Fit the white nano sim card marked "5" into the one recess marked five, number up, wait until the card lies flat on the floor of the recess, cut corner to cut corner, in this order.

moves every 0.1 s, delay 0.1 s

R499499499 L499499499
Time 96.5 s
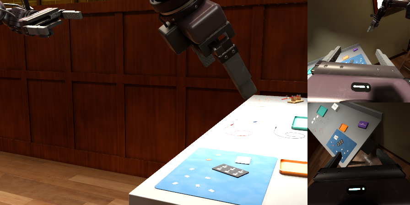C509 R522509377553573542531530410110e449477285 L434483487578507438441538429110e309490488

R499503507500502501500
R499510519501504503500
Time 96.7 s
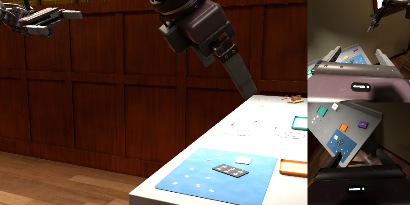C509 R522510377553573542530530410110e449477285 L434483487578507438441538429110e309490488

R500519533502507506500 L499500500
R501527544503510508500
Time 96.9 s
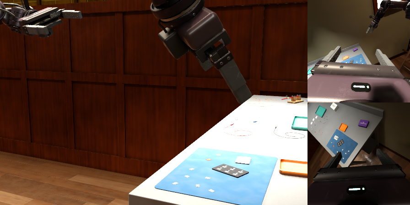C509 R522513383553575541526532409110e454475287 L433482486578507438441538429110e309490488

R500531550503512509500
R500533550503512509500
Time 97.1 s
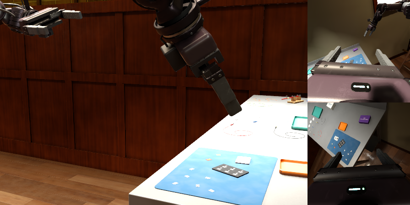C509 R523519393551577538516535408110e466473293 L434483487578508438441538429110e309490488

R499535547503512509500
R499536545503512509500
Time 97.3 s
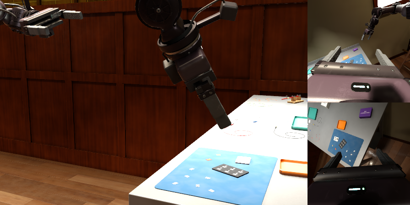C509 R523527405548580535504538408110e480473304 L434483487578508438441538429110e309490488

R499538543503512509500
R498541542503511509500
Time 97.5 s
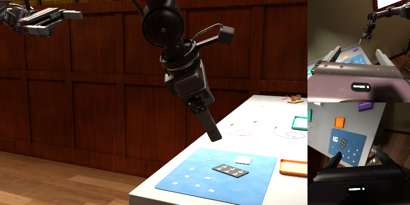C509 R523536415545583533493540409110e490476315 L434483487578508438441538429110e309490488

R499543540503511509500
R499545538503512509500e516519546
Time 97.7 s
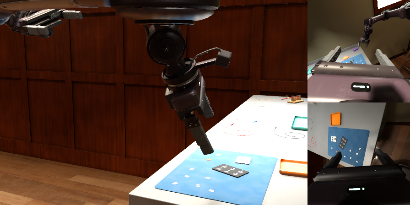C509 R523546424542585531482541410110e496481326 L434483487578508438441538429110e309490488

R499541531503511508500
R500531523503508506500
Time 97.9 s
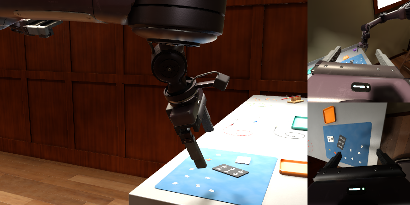C509 R523556432539588529471541413110e499485336 L434483487578508438441538429110e309490488

R499522514502505504500
R499514508502503503500
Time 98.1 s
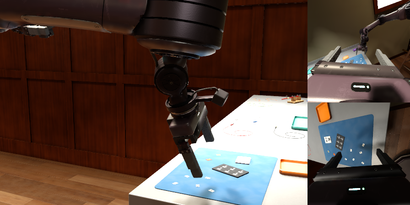C509 R523563437536589528465541416110e501488343 L434483487578508438441538429110e309490488

R500507504501502502500
R500503502
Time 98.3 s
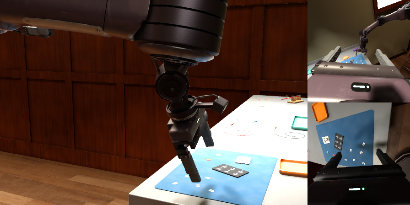C509 R523565439535589528462541417110e501490345 L434483487578507438441538429110e309490488

hold
R499500500
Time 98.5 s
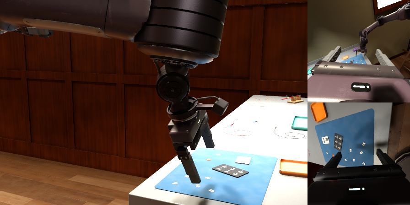C509 R523566439535590528461541417110e501490346 L434483487578507438441538429110e309490488

hold
hold
hold
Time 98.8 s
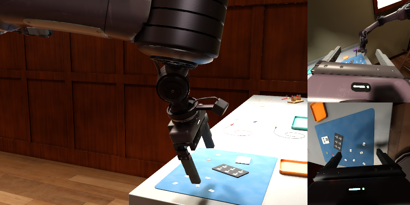C509 R523566439535589528462541417110e501490346 L434483487578507438441538429110e309490488

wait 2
R498498499
R498498498
hold
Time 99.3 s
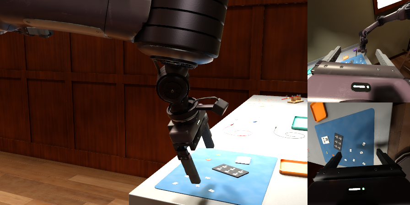C509 R523566439535589528462541417110e501490346 L434483487578507438441538429110e309490488

hold
R500500500500501501460
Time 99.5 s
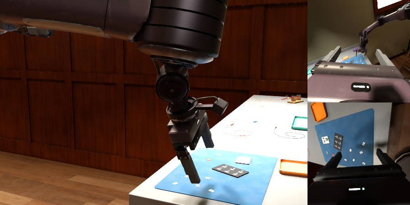C509 R523566439535589528462541417110e501490345 L434483487578507438441538429110e309490488

R504502499498506506460
R509506499496511512460
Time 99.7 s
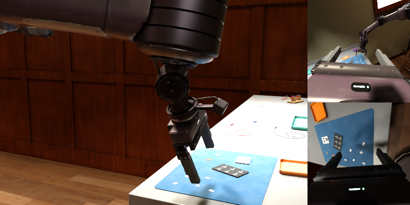C509 R523566439534590528461541417110e501490346 L434483487578507438441538429110e309490488

R511515498493517518500
R508522498490521521460
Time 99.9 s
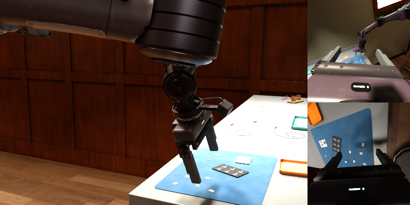C509 R524567439530592524454536419108e501491350 L433483487578507438441538429110e309490488

R502521498490519519460e498502545
R498516497492515514460e498495538
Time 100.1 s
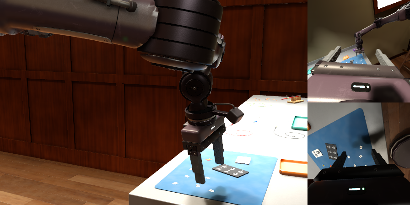C509 R527571438519597515438523425079e501493359 L434483487578508438441538429110e309490488

R499509497494510508465e497496528
R498505497496506504500e497499520
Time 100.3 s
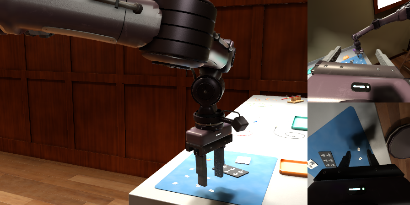C509 R527577438504600504424506435043e501492367 L434483487578508438441538429110e309490488

R498503498498503502500e498498514
R499501499499502501500
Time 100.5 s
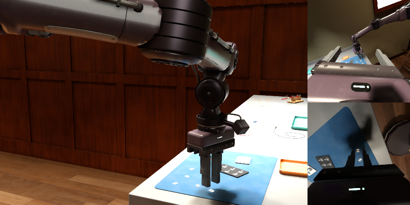C509 R527578438501600501421501439022e501492370 L434483487578507438441538429110e308490488

hold
hold
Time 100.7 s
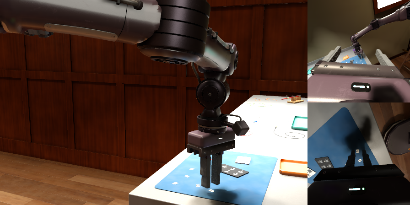C509 R527579437500600500420500440022e500491371 L433483487578507438441538429110e308490488

hold
hold
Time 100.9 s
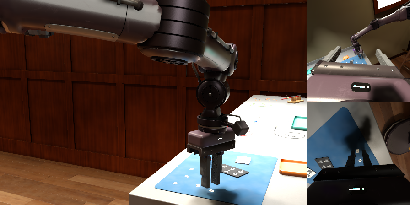C509 R527579438500600500420500440022e500491372 L434483487578507438441538429110e308490488

R499505499
R499510499
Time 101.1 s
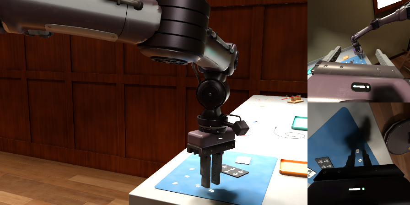C509 R527579438500600500420500440022e500491371 L434483487578507438441538429110e308490488

R499509499
R499504499
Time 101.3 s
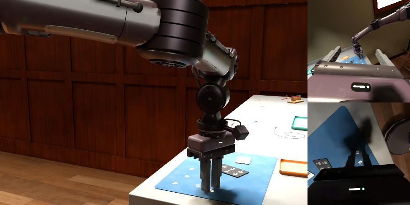C509 R527582437500600500420500440022e500492372 L434483487578507438441538429110e308490488

R499502499
R499502499
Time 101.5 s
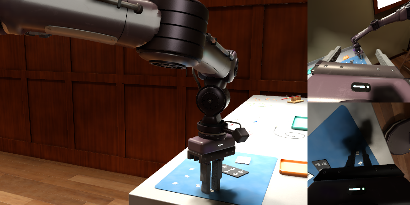C509 R527582438500600500420500440022e500493372 L434483487578507438441538429110e309490488

hold
hold
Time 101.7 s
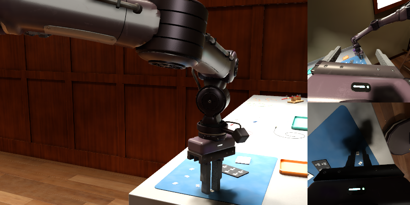C509 R527582438500600500420500440022e500493372 L433482487578507438441538429110e309490488

hold
R499501499500500500487
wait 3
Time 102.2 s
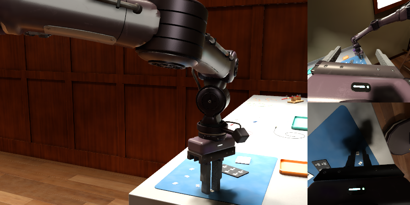C509 R527582438500600500420500440022e500493372 L433483487578507438441538429110e309490488

hold
hold
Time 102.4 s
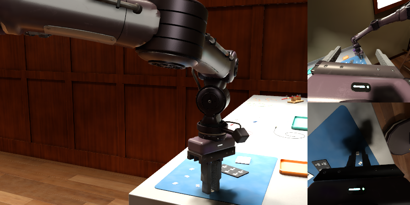C509 R527582438500600500420500440011e500493372 L433483487578507438441538429110e309490488

hold
hold
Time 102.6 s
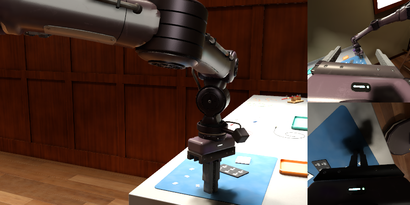C509 R527582437500600500420500440008e500493372 L433483487578507438441538429110e309490488

R499501500500500500492
hold
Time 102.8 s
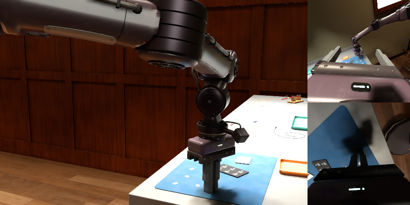C509 R527582437500600500420500440008e500493372 L433483487578507438441538429110e309490488

hold
R499501499
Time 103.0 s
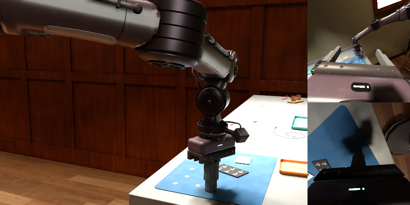C509 R527582438500600500420500440000e500493372 L433483487578507438441538429110e309490488

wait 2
R499498499
R499495499500501500500
R500490501501509499500
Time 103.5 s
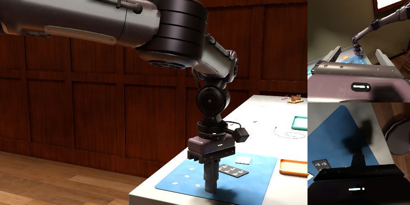C509 R527582438500600500420500440000e500493372 L434483487578507438441538429110e309490488

R502487504502518498500
R505487508504528498500
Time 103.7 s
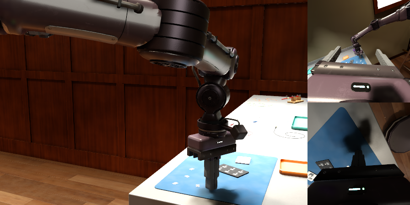C509 R528581438501600500417501445000e500492372 L434483487578507438441538429110e309490488

R508487513505536497500
R511489516505538497500
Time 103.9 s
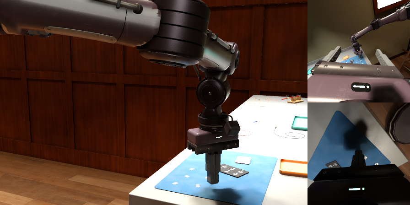C509 R529577440503600503405504470000e500492371 L433483487578507438441538429110e308490488

R512491518505538498500
R511492518506538499500
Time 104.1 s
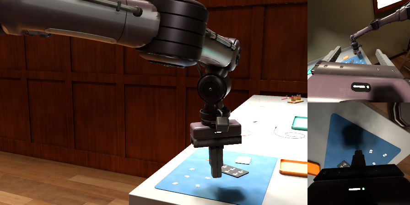C509 R532575444507600506400507499000e500493373 L434483487578507438441538429110e308490488

R511493518507538499500
R512495517508538499500e496500517
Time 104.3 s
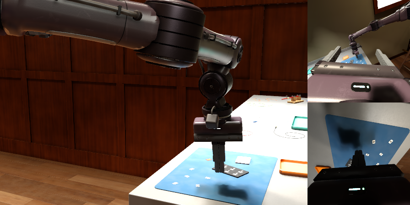C509 R535574449509599508404507528000e499493376 L434483487578507438441538429110e309490488

R512496517508538500500
R512496518509538500500
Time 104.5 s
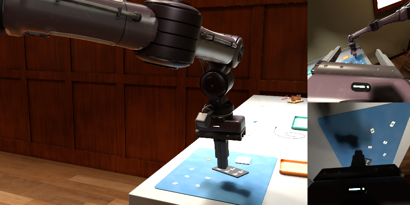C509 R537573452511599510413505549000e498493379 L434483487578507438441538429110e308490488

R511497519510538501500
R512497519510538502500
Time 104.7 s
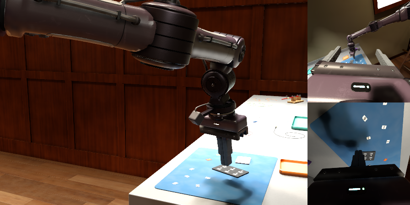C509 R541572457515598514436499577000e497494381 L434483487578507438441538429110e308490488

R512498518510537502500
R512499518511537502500
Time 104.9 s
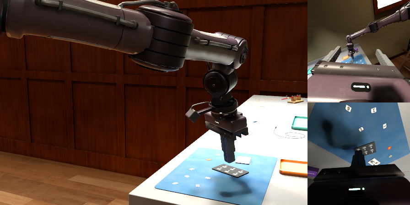C509 R544572462518597516461492592000e496495385 L434483487578507438441538429110e308490488

R512501517512537502500
R512501517512536503500
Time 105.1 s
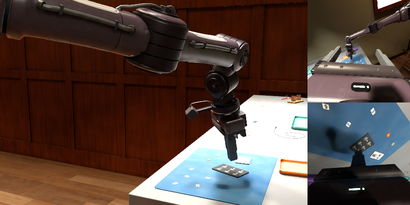C509 R547572466521596519489483598000e494495389 L434483487578507438441538429110e308490488

R511502518513536504500
R511504518514536504500
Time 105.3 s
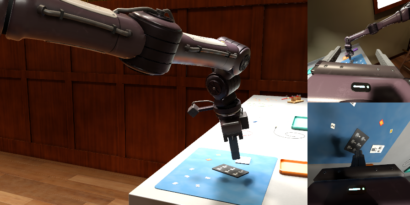C509 R550573470524595521517474595000e491496393 L434483487578508438441538429110e308490488

R510507515514535504500e483501524
R506508510512529504500e488506514
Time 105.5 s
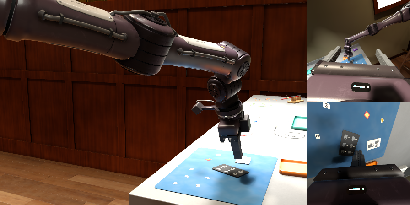C509 R552574473526594523537468587000e488496398 L434483487578507438441538429110e308490488

R502509505509521503500e493510505
R500506501506514502500e496511500
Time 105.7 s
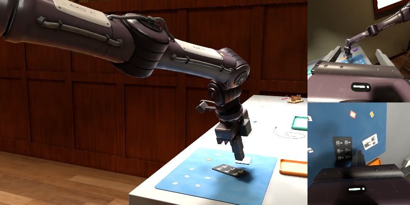C509 R554577477529592526560462570000e486497401 L433483487578507438441538429110e308490488

R499502499504508501500e498508499
R499501497502504500500
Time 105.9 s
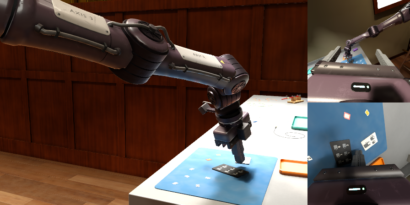C509 R555578477530592527567460563000e486500400 L433483487578507438441538429110e308490488

hold
Re498503501
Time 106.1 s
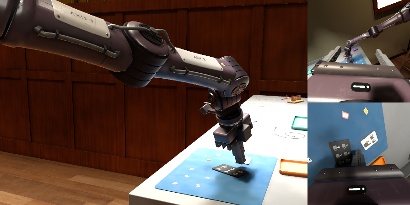C509 R555579477530591527568460561000e486501399 L434483487578507438441538429110e308490488

hold
hold
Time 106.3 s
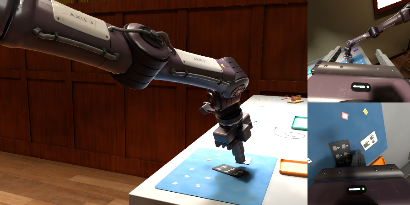C509 R555579477530591527568460561000e486502399 L433483487578507438441538429110e308490488

hold
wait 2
R496497496
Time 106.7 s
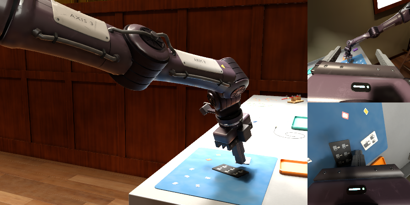C509 R555579477530591527568460561000e486503399 L433483487578507438441538429110e308490488

hold
R497499496500501500500
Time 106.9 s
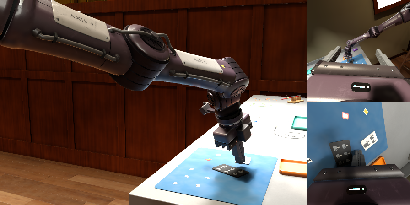C509 R555578477530591527568459561000e486503398 L433483487578507438441538429110e308490488

hold
hold
